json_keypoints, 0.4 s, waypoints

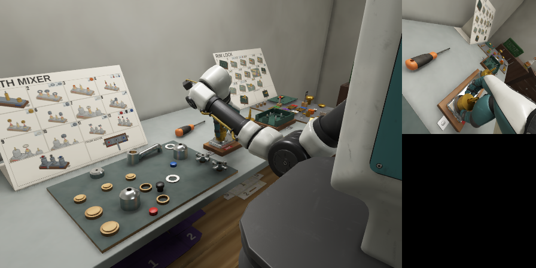R 540 -343 69, 1 0 -100, 27 -96 0, 33, tips 15 23 124, 24 70 125, 6 70 125, -10 41 57, -21 41 53. Base. Camera 6 358 434, 61 -69 -39, -74 -67 2
{"arm": {"points": [538.5, -343.4, 189.4, 532.3, -317.5, 69.5, 546.8, -368.1, 69.4], "thumb": [14.7, 22.5, 124.2], "index": [23.7, 70.4, 125.1], "middle": [6.1, 69.8, 125.0], "ring": [-9.6, 41.5, 57.5], "little": [-21.4, 40.9, 52.6]}, "base": [0.0, 0.0, 0.000]}

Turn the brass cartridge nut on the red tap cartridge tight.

{"arm": {"points": [540.4, -343.2, 190.1, 545.7, -325.4, 70.0, 534.7, -361.9, 70.2], "thumb": [16.8, 39.6, 120.1], "index": [22.2, 62.3, 123.5], "middle": [6.0, 62.3, 122.3], "ring": [-10.1, 42.0, 56.4], "little": [-21.4, 41.8, 50.8]}, "base": [0.0, -0.1, 0.000]}
